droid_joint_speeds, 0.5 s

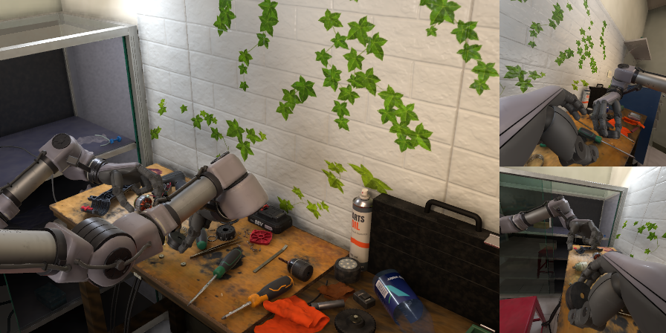R joints 54 -5 47 53 -101 -46, 595 -49 809, -43 32 -85, 35 92 16, 45, tips 15 16 125, 23 75 125, 5 76 125, -12 43 56, -28 40 50. L joints 28 6 88 73 -74 -8, 599 79 859, -12 -83 -55, -85 37 -37, 56, tips 15 -11 124, 24 -82 125, 5 -82 125, -11 -40 66, -27 -38 59. Torso joints 328. Base. Camera -5 -890 1462, 64 64 -43, 70 -71 -3

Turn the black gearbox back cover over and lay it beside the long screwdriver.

[-0.16, -0.13, 0.32, -0.45, -0.03, -0.52, 0.68, 0.000, 0.000, 0.000, 0.000, 0.000, 0.000, 0.000, 0.000, 0.000, 0.000, 0.000, 0.000, 0.000, 0.000, 0.000, 0.13, -0.07, -0.12, -0.54, -0.20, 0.66, 0.42, 0.000, 0.000, 0.000, 0.000, 0.000, 0.000, 0.000, 0.000, 0.000, 0.000, 0.000, 0.000, 0.000, 0.000, 0.000, 0.000, 0.000, 0.000, 0.000]
